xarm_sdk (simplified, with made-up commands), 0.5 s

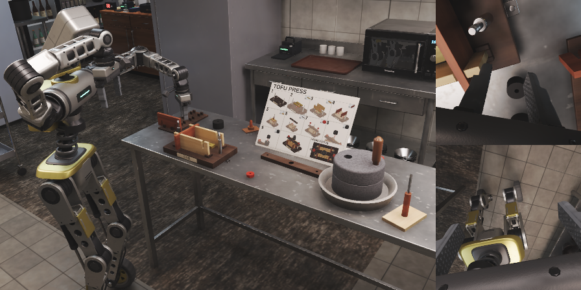R 302 -157 1261, 0 0 -100, 0 -100 0, 110. L 405 345 983, 0 0 -100, -52 86 0, 38. Base. Camera 961 -1462 1760, -19 87 -45, 98 19 -6
right.set_servo_cartesian([302.3, -157.2, 1260.5, 180.0, 0.0, 0.0])
right.set_gripper_position(850)
left.set_servo_cartesian([405.1, 345.3, 983.3, 179.9, 0.2, -149.0])
left.set_gripper_position(297)
base.move(0.0, 0.0, 0.0)

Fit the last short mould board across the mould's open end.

right.set_servo_cartesian([302.4, -157.2, 1260.5, 180.0, 0.0, 0.0])
left.set_servo_cartesian([376.8, 380.8, 981.2, 180.1, 0.0, -169.8])
